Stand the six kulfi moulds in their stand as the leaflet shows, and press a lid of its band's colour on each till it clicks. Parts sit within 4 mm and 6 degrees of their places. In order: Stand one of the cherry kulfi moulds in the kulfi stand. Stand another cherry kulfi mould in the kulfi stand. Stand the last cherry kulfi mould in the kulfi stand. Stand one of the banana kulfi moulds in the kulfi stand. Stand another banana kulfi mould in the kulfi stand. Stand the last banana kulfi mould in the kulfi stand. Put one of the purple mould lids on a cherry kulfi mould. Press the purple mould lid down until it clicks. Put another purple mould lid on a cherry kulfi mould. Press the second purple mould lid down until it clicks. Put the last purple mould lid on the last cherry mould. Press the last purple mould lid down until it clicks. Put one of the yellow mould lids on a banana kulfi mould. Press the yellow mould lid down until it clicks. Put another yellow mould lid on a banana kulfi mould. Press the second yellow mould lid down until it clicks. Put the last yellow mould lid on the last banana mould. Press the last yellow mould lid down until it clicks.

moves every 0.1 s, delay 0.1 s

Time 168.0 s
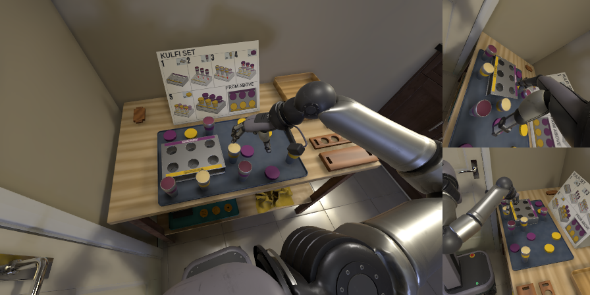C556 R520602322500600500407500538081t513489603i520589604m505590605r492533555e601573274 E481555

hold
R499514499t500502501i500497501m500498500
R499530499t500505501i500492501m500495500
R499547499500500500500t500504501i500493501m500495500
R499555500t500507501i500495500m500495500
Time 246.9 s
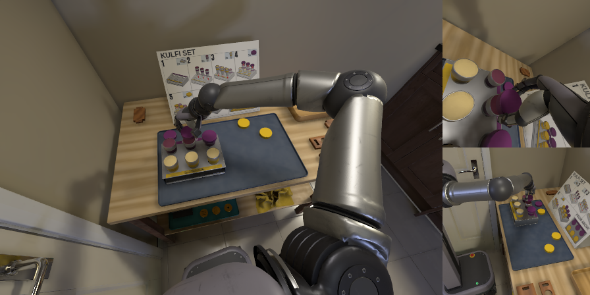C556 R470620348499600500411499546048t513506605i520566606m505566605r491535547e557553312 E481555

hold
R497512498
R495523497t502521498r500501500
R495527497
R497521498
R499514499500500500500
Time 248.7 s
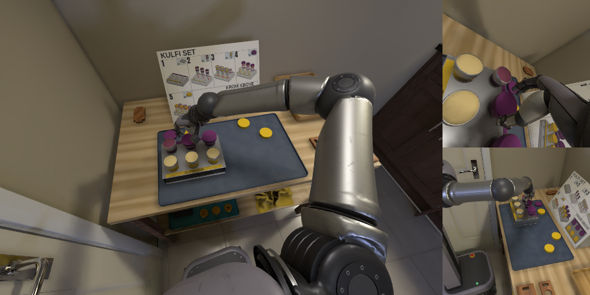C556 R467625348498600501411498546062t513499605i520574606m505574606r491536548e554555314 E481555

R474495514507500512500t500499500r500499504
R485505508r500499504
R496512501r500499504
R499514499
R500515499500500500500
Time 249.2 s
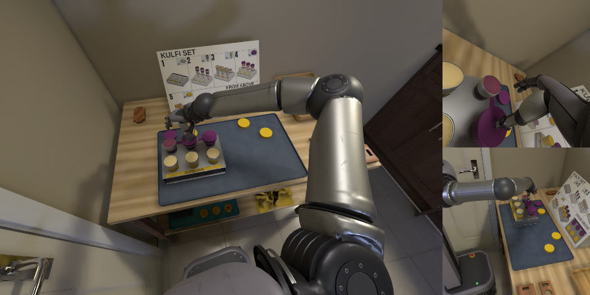C556 R460626352487599507412485545071t513497605i520581606m505581606r491534555e551557315 E481555

R500516499
R501516500t500502500
R501513501t501503500
R502500502
R502488502t503503501e509497497
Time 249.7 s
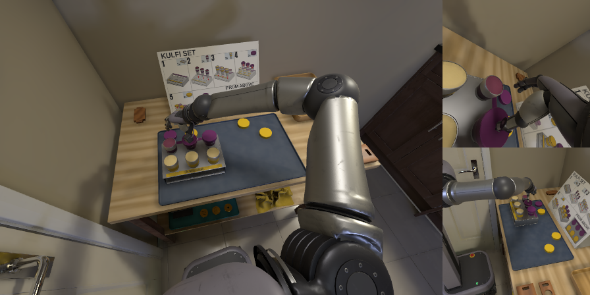C556 R460626352489599506412487545071t511497604i520581606m505581606r491534555e550557316 E481555

R501485502t503503501e508496497
R499486500t501501501e506498498
R499493498t500499500
hold
hold
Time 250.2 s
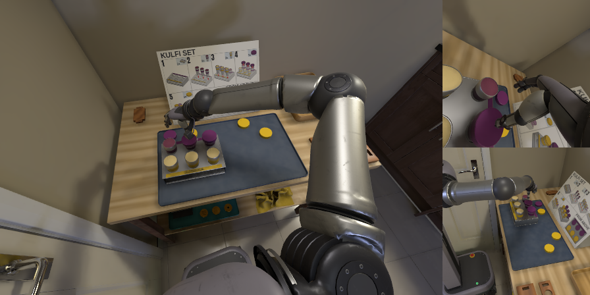C556 R461622352487599507412486545070t513498605i520581606m505581606r491534555e552556315 E481555

R493495508497500493500t500497500i500502500m500503500
R485492515494500487500
R475495521494500488500
R470505525
R472520526
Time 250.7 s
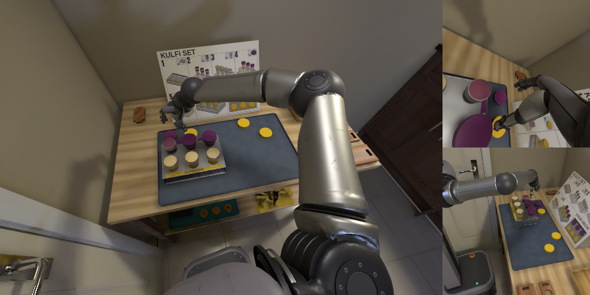C556 R454622359500600500411500546076t513495605i520583606m505583606r491534555e540557317 E481555

R475533525500500500500
R479543521
R480547519
R485542515
R489532511
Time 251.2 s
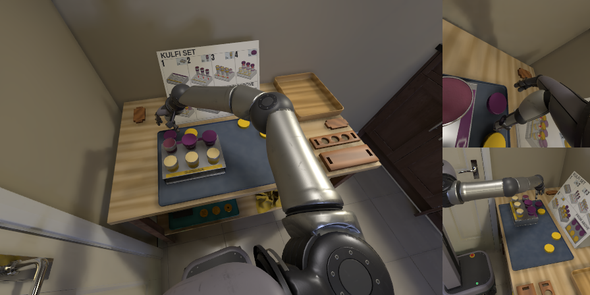C556 R445639368500600499411500546076t513495605i520583606m505583606r491534555e523573317 E481555

R494519505
hold
hold
hold
hold
hold
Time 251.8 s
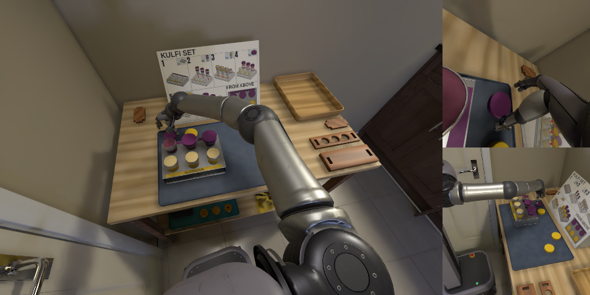C556 R443644370500600500411500546076t513495605i520583606m505583606r491534555e520577317 E481555

hold
R499509499t500504500i499496500m500496500
R498519499
R498524499m500496500
R499521499t500503500i500497500m500495500
R500513499t500503500i500497500
Rt500503500i500497500m500495500
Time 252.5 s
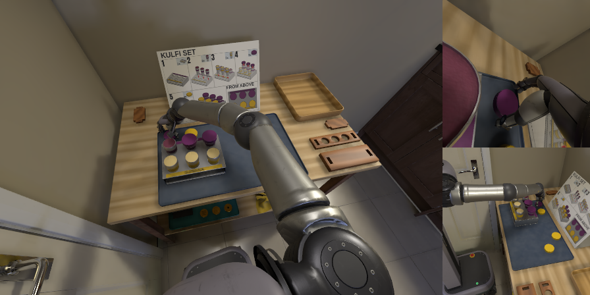C556 R442651370499600501411499546065t513500605i520578606m505577605r491534555e517582315 E481555

Rt500503499i500497499m500495500
Rt500503500i500497500
Rt500504500i500496500m500495501
Rt500505500i500495500m500494501
hold
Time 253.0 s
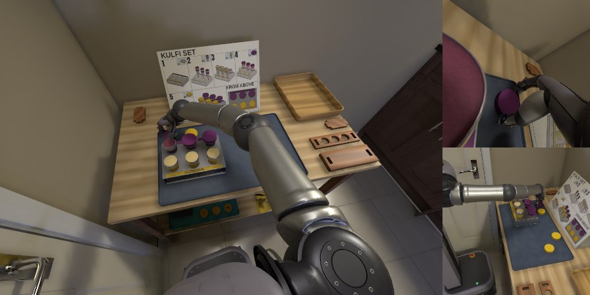C556 R442651370498600501411498546056t513505605i519572605m505577605r491534555e517582316 E481555

Rt500504500i500495500
Rt500506500i500497500m500496500
Rt500513499i500494500m500492500r500500498
Rt501520497i499491499m500489499
Ri499490499r500500498
Rt502519497i499485498m500490499r500500498
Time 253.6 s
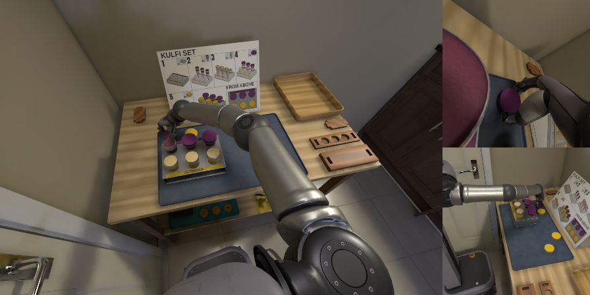C556 R442652370499600501411499546049t512511604i520571605m505572605r491534553e517582316 E481555

R501500499r500500498
R501487498r500500498e506494503
R502471496r500500498
R504452489
R506442480t502520497m500492499r500501498
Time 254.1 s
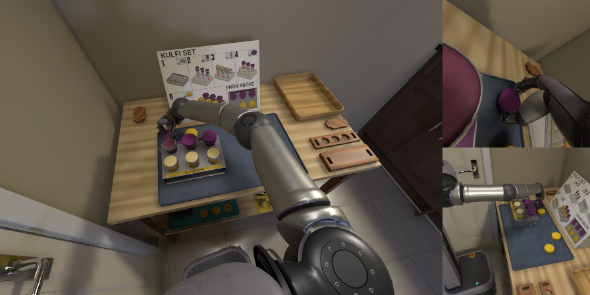C556 R443644369500600501411499546048t513510604i520570605m505571605r491534550e521577317 E481555

R509440472
R510443468e531452498
R513456460r500501498
R515470453
R515483453
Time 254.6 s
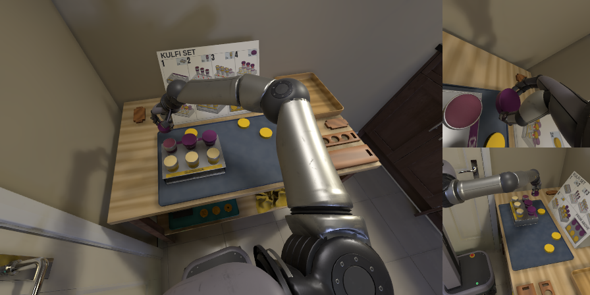C556 R447623356499600501411499546048t513510604i520570605m505571605r491536548e535555316 E481555

R513491459
R508497473
hold
R501500496
hold
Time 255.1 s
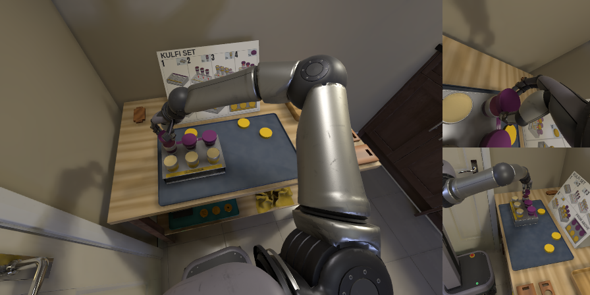C556 R452620344500600501411499546048t513510604i520570605m505571605r491536547e539548314 E481555

hold
hold
hold
R500509498e500506502
R500518497e497510504
R501522497
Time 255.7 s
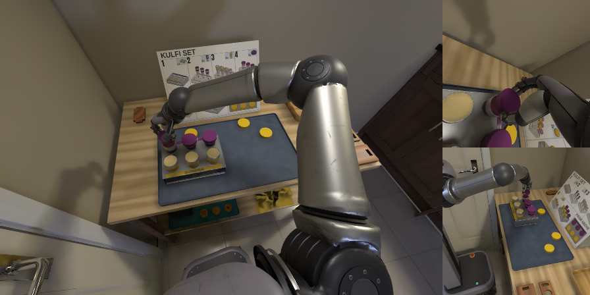C556 R452623344500600500411500546048t513510604i520570605m505571605r491536547e539549314 E481555

R500519497t503521497i498486499
R500514498
R499510498
R499505499
hold
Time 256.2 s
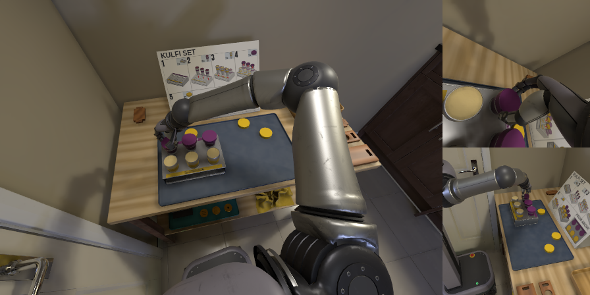C556 R452629343500600500411500546048t514510605i520570605m505570605r491536547e538552315 E481555

hold
Rt501516498i499490499m500494499
R500499499t500505500i500497500m500498500
R500498499t500499500i500501500m500501500
R500495499t500498500i500502500m500502500
R500489499t500497500i500503500m500503500
R497482501500500501500t500496500i500504500m500504500
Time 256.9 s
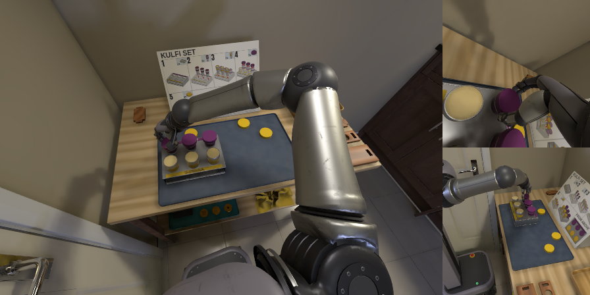C556 R452628343500600500411500546053t514507605i520572605m505573605r491536547e538551315 E481555

R483482509503500507500t500490500i500509500m500509500r500499504
R470487517507500512500t499492500i500507500m500507500
R472497515506500511500r500499504
R483505508r500499504
R495512502r500499504e496510503
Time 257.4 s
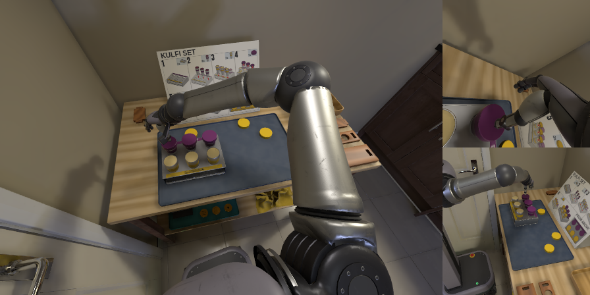C556 R443624348488599506412487545071t513498605i520581605m505581605r491535552e534552315 E481555

R499515499501500501500e498511503
R500516499r500500502
R500517499
R500517500t500502500
R501514501
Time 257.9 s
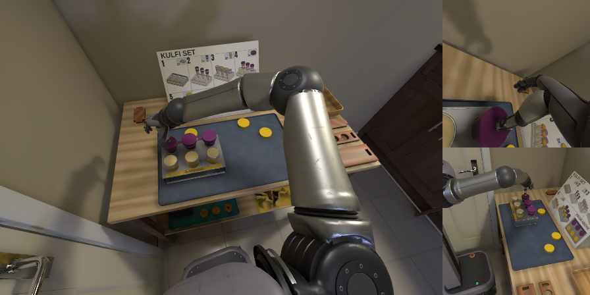C556 R442626349488599507412486545072t510496604i520581605m505581605r491534555e532554317 E481555

R502501502t503503500
R501488503
R500485503t505501501
R499486501t502500501
R500493499t500499500
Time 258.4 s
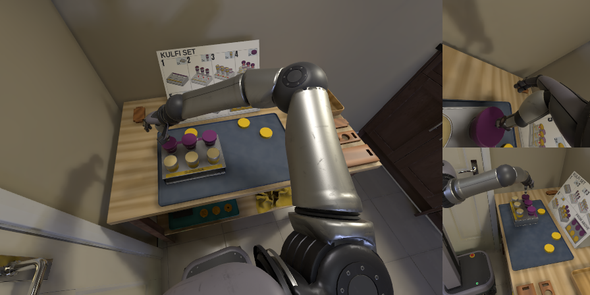C556 R443623348488599506412486545069t514499605i520581605m505581605r491534555e534551315 E481555

hold
hold
R508497511497500493500t499497500i500503500m500503500e501505502
R518496521494498487500e502511504
R529497532494496488500e509519506
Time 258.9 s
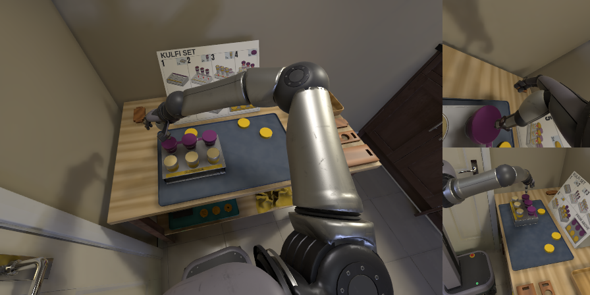C556 R446622352494600504411493546075t513496605i520583605m505583605r491534555e535553316 E481555

R536504537496495494500e517525506
R536515537498495498500
R533527532
R526539527500497500500
R522546523501497500500
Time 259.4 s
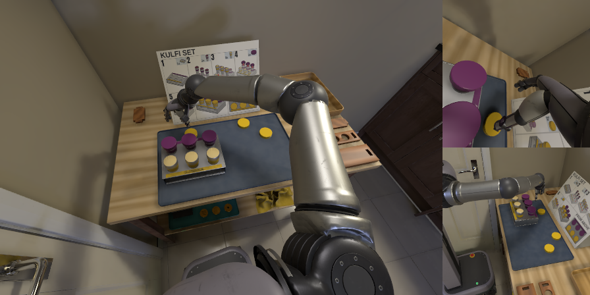C556 R460630367500600499408500540076t513495605i520584605m505584605r491534555e540565318 E481555

R518544518
R513535513
R508521507
hold
R500501500
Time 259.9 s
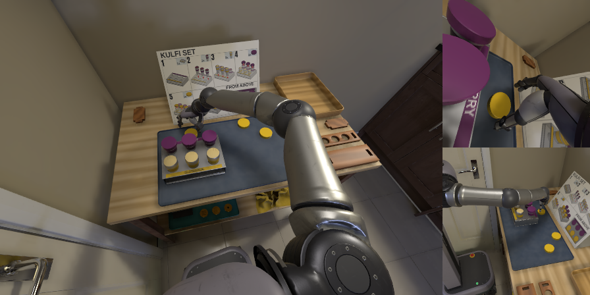C556 R466644373500600500408500538076t513495605i520584605m505584605r491534555e540575318 E481555

hold
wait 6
R498498499
hold
hold
hold
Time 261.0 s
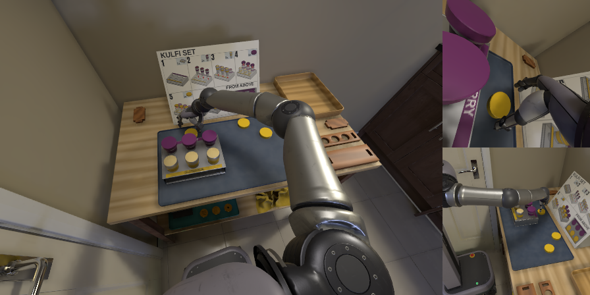C556 R465643373500600500408500538076t513495605i520584605m505584605r491534555e539575318 E481555

hold
R499510498t500505500i500495500m500495500
R499520497
R499525497t500504500i500496500m500495500
R499521499t500504500i500496500m500495500
R499512499t500504500i500496500m500495500
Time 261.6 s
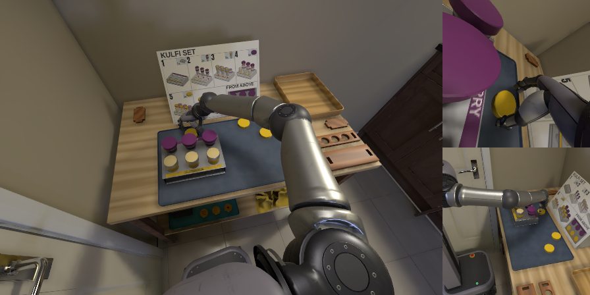C556 R465650372500600500408500538065t513500605i520578605m505578605r491534555e538579318 E481555

R499505499t500504500i500496500m500495500
Rt500504500i500496500m500495500
Rt500504500i500496500m500495500
Rt500504500i500496500m500495500
Rt500504500i500496500m500495500
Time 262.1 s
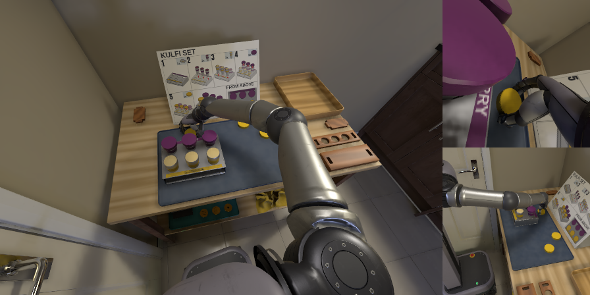C556 R465652372500600500408500538052t513506605i520572605m505570605r491534555e537580318 E481555

Rt500499500i500495500m500501500
Rt499500500i500500499m500499500
Rt500509500i500498500m500496499r500500499
Rt501518499i499494500m500492499r500500497
Rt502522497i499491499m500490498
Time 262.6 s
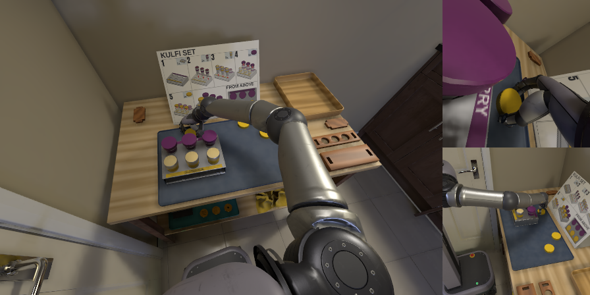C556 R465652372500600500408500538049t513508605i520570605m505569605r491534554e537580318 E481555

Ri499490499r500500498
Rt501520497i499489499m500488498r500500498
R500496499r500500498
R500484499r500500498e506494500
R500469498
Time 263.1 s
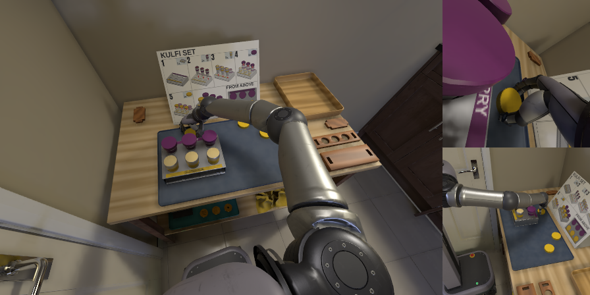C556 R465651372500600500408500538048t513508605i520569605m505568605r491534551e538579318 E481555

R500453494m500489497r500501498
R501442490
R502438484
R504441478500501500500t501521497r500501498e523463494
R506453468500502500500
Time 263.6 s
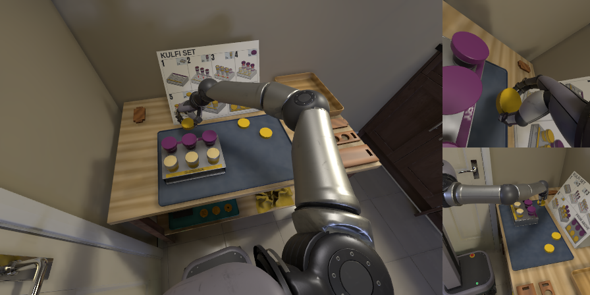C556 R466628368500600501408499539048t513508605i520569605m505568605r491535548e545564317 E481555

R507466458500502500500
R509481447499503500500
R510491439499503500500e527471484
R512498435499504499500e526474483
R511501435e522481485
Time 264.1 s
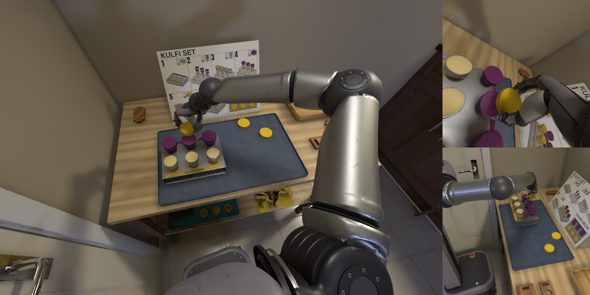C556 R471619346500600501410499543048t513508605i520569605m505568605r491536547e558551311 E481555

R509503444499503500500
R507503457
R504502475
R501501488500501500500
hold
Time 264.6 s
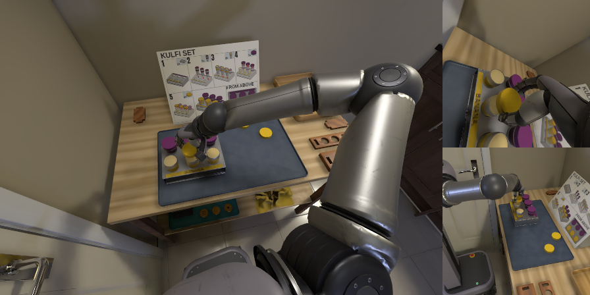C556 R474620329499600500411499546048t513508605i520569605m505568605r491536547e563547308 E481555

hold
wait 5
R499501499
hold
hold
hold
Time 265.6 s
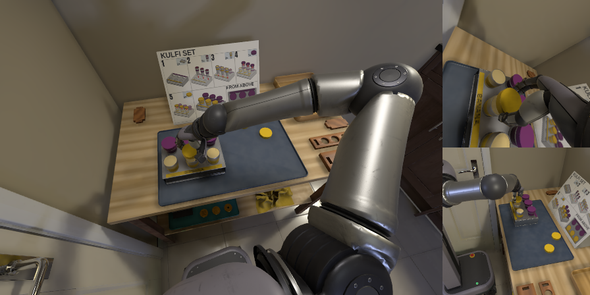C556 R474621329499600500411499546048t513508605i520569605m505568605r491536547e563547308 E481555

R499510499
R498520499
R498524499
R498520500
R499514500
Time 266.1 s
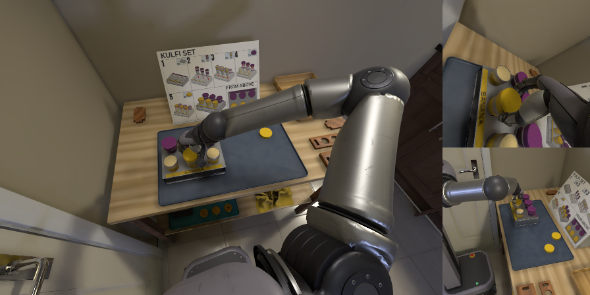C556 R474628329499600500411499546048t513508605i520569605m505568605r491536547e561550310 E481555

R499510499
hold
R499502499
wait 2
Rt500511499i500495500m500495499
R499499499t500499500i500499500m500499500
R499498499t500499500i500501500m500501500
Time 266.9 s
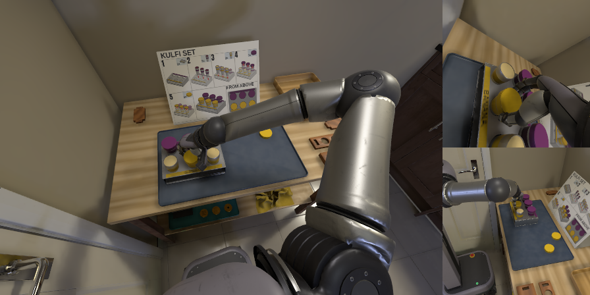C556 R474630329499600500411499546049t513507604i520569605m505569605r491536547e561552311 E481555

R499495499t500498500i500503500m500503500
R500487499t500497500i500504500m500504500
R497479500t500493500i500508500m500509500r500499502
R483479508504500506500t500493500i500509500m500510500r500499504
R470485515507500512500m500507500r500499504
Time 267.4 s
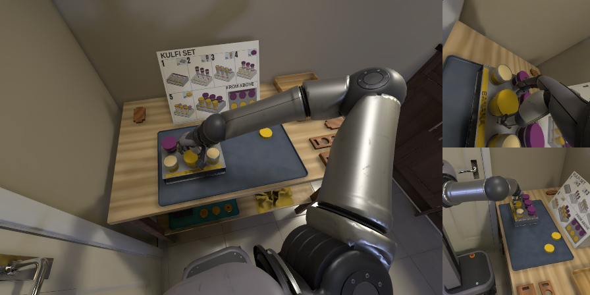C556 R472625330498600502411497546066t513500605i520578606m505578605r491535549e561549310 E481555

R472496514506500511500r500499505
R484505508503500507500r500499504
R495511502r500499503
R499513499
R500514498r500500501
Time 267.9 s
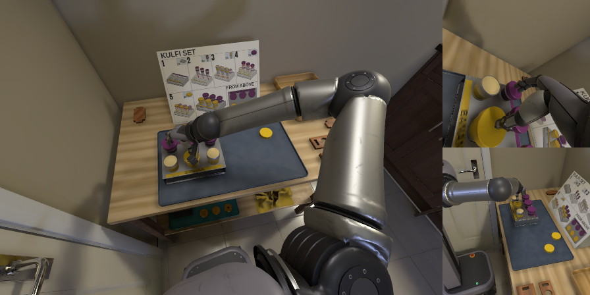C556 R465626334487599507412486546071t513498604i520581605m505581605r491534555e558554312 E481555

R500515499
hold
R501512501
R501500501t502503501
R501488501t503504501
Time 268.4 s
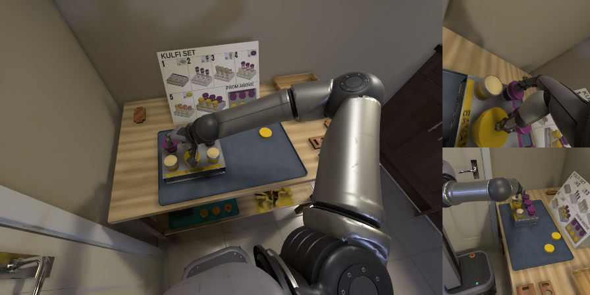C556 R464627334489599506412487546073t511496604i520581605m505581605r491534555e557554313 E481555

R500485501
Rt501501500
Rt500499500
Rt499499500
hold
